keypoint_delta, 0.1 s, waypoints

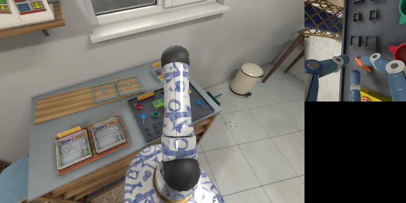R 138 729 455, -9 79 -61, 8 61 79, 23, tips 0 -20 146, 16 10 147, -17 10 147. Base. Camera 781, 0 79 61, 100 0 0

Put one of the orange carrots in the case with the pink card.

R505519499500504505500498498t500501500i499500500m501500500 B500500500
